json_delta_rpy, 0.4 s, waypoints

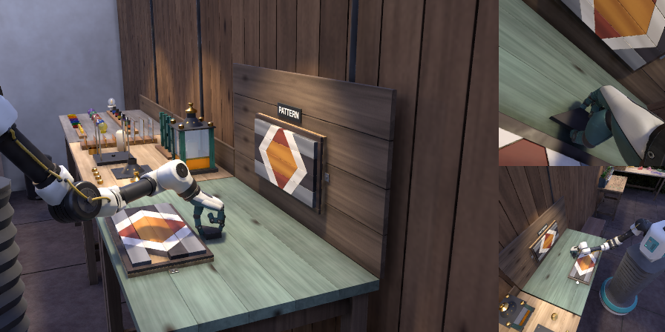R 546 -459 24, 1 -2 -100, 68 -73 3, 28, tips 15 16 124, 15 75 125, 7 44 71, -10 40 64, -21 39 57. Base. Camera -728 -1103 622, 89 36 -27, 37 -93 -1

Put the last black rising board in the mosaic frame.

{"arm": {"position": {"x": -3.6, "y": 0.8, "z": 32.4}, "grip": 0.14, "thumb": {"thumb_x": 1.0, "thumb_y": 23.0, "thumb_z": -5.0}, "index": {"index_x": 2.0, "index_y": -22.0, "index_z": -5.0}, "middle": {"middle_x": 0.0, "middle_y": 0.0, "middle_z": -4.7}, "ring": {"ring_x": 0.1, "ring_y": 0.0, "ring_z": -4.7}, "little": {"little_x": 1.0, "little_y": 0.0, "little_z": -3.0}}, "base": {"forward": 0.1, "left": 0.1, "turn_left": 0.0}}
